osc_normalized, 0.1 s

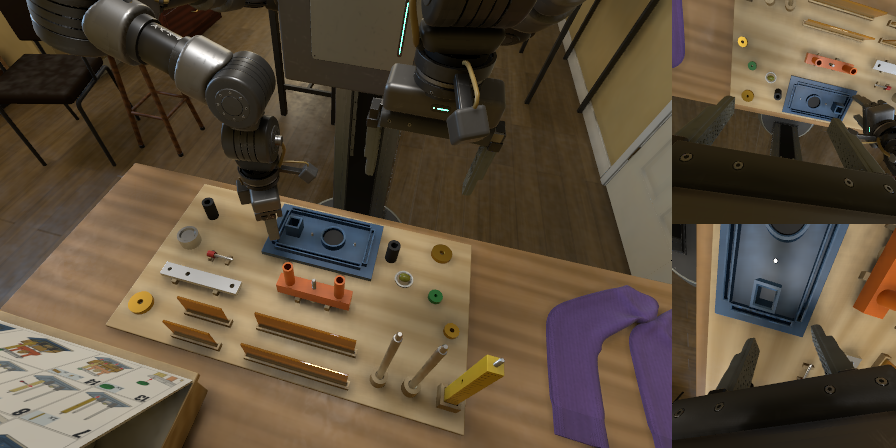R 450 -99 891, -1 1 -100, 87 50 0, 62. L 505 153 1146, 0 0 -100, 0 -100 0, 110. Base. Camera 829 128 1442, -59 -14 -80, -26 96 2

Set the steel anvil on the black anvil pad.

[0.048, -0.178, -0.006, 0.000, 0.000, 0.000, -0.13, 0.000, 0.000, 0.000, 0.000, 0.000, 0.000, -1.00, 0.000, 0.000, 0.000]
